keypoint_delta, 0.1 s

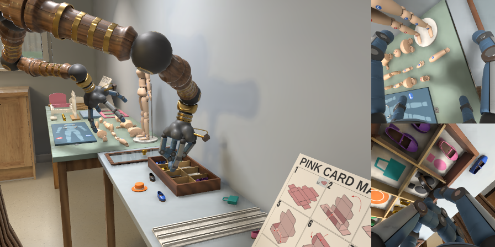R -50 431 1251, -24 96 -12, -94 -26 -23, 0, tips 0 35 114, 15 0 179, 0 -8 139, -15 0 179. L -385 319 1734, 38 78 49, 70 10 -70, 195, tips 0 110 179, 110 0 179, 0 -110 179, -110 0 179. Base. Camera 500, 0 21 98, 100 0 0

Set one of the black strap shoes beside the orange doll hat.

R500503499500499504500500504t500499506i499500499m500491488r500500500 L500500500500500500500500500 B500500500
